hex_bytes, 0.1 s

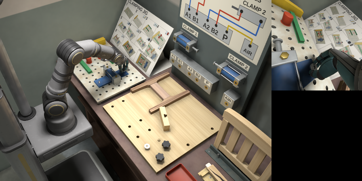R -74 1021 1174, 1 100 0, 42 -1 91, 19, tips 13 22 104, 17 55 105, 3 53 105. Base. Camera 1078, 0 71 70, 100 0 0

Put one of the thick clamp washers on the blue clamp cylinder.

800800800800800800F17800800800800800800800800800800800800
